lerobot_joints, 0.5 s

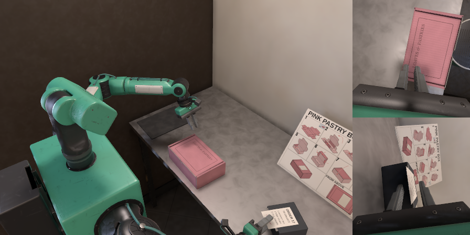R joints 67 54 -121 117 -45 -77 35, 572 -253 77, 100 7 -7, 7 -2 100, 35. L joints 80 56 -81 101 92 -74 -47, 614 262 185, 12 -30 -95, -99 0 -13, 13. Torso joints 658. Base. Camera -17 -638 1083, 41 68 -61, 83 -55 -7
{"right_j1.pos": 66.6, "right_j2.pos": 53.5, "right_j3.pos": -120.6, "right_j4.pos": 117.1, "right_j5.pos": -45.4, "right_j6.pos": -76.7, "right_j7.pos": 35.2, "right_grip.pos": 32, "left_j1.pos": 79.7, "left_j2.pos": 55.9, "left_j3.pos": -81.4, "left_j4.pos": 101.0, "left_j5.pos": 91.8, "left_j6.pos": -73.6, "left_j7.pos": -47.3, "left_grip.pos": 12, "t1.pos": 658.2, "forward.pos": 0.0, "left.pos": 0.0, "turn_left.pos": 0.0}

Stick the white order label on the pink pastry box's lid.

{"right_j1.pos": 66.6, "right_j2.pos": 53.4, "right_j3.pos": -120.5, "right_j4.pos": 117.1, "right_j5.pos": -45.1, "right_j6.pos": -76.8, "right_j7.pos": 35.0, "right_grip.pos": 0, "left_j1.pos": 79.7, "left_j2.pos": 55.9, "left_j3.pos": -81.4, "left_j4.pos": 101.1, "left_j5.pos": 91.8, "left_j6.pos": -73.6, "left_j7.pos": -47.3, "left_grip.pos": 12, "t1.pos": 658.2, "forward.pos": 0.0, "left.pos": 0.1, "turn_left.pos": 0.0}
